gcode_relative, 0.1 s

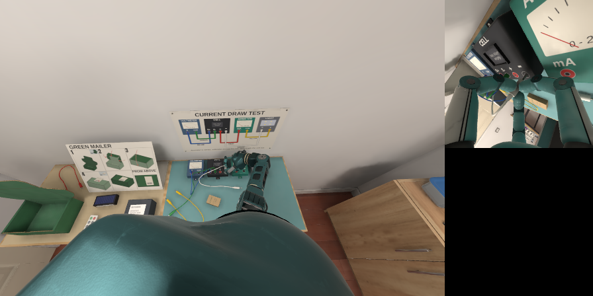R 449 233 62, -42 51 -75, -52 -81 -26, 9, tips 0 -13 136, 8 5 135, -13 8 135. Base. Head 31 54. Camera 93 38 847, 50 30 -81, 52 -85 0

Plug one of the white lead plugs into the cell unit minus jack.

G91 G1 X0.0 Y0.1 Z-1.3 A0.0 B0.0 C0.0 S0.0
M100 (thumb) 0.0 1.0 -0.6
M100 (middle) 0.5 -0.5 -1.0
